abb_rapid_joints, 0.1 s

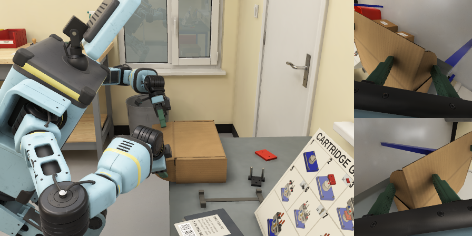R joints 92 65 -61 133 -92 55 -119, 428 -141 68, 19 67 -72, -10 74 67, 74. L joints 93 67 -62 132 -90 54 -122, 434 152 68, 20 -67 -72, 10 74 -66, 75. Torso joints 282. Base. Camera 442 -1139 616, 3 93 -36, 100 -3 0
T_ROB_R: MoveAbsJ [91.6,64.8,-60.9,133.4,-92.4,54.7,-119.3], vmax, fine, tool0;
T_ROB_R: g_MoveTo 73.8;
T_ROB_L: MoveAbsJ [93.0,66.7,-62.3,132.4,-90.2,53.6,-122.1], vmax, fine, tool0;
T_ROB_L: g_MoveTo 74.7;
Set_torso [282.2];
Set_base [0.0,0.0,0.0];

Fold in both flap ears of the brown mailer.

T_ROB_R: MoveAbsJ [90.7,65.3,-61.1,134.3,-95.3,53.1,-119.5], vmax, fine, tool0;
T_ROB_R: g_MoveTo 73.6;
T_ROB_L: MoveAbsJ [92.2,67.1,-62.5,133.6,-94.0,51.9,-121.8], vmax, fine, tool0;
T_ROB_L: g_MoveTo 74.2;
Set_base [0.0,0.1,0.0];
